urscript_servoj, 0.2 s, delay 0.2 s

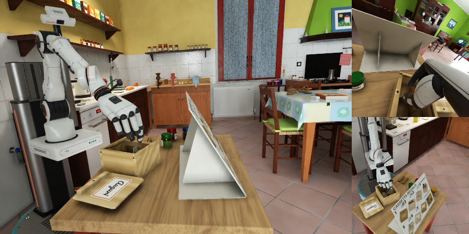R joints 11 11 110 24 25 -29, 683 -41 874, 8 21 -98, 98 -17 5, 9, tips 21 44 177, 23 88 178, 8 62 106, -14 57 94, -30 56 84. Torso joints 366. Base. Camera 1223 -592 1122, -52 82 -23, 85 52 -6
servoj([0.1954, 0.1855, 1.9261, 0.4267, 0.4396, -0.5060])
rq_move(238)
set_thumb([0.021, 0.044, 0.177])
set_index([0.023, 0.088, 0.178])
set_middle([0.008, 0.062, 0.106])
set_ring([-0.014, 0.057, 0.094])
set_little([-0.030, 0.056, 0.084])
set_torso([0.366])
set_base([0.000, 0.000, 0.0000])

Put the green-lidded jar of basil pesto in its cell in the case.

servoj([0.1966, 0.1606, 1.8923, 0.3424, 0.5038, -0.4515])
rq_move(239)
set_thumb([0.021, 0.045, 0.177])
set_ring([-0.014, 0.057, 0.093])
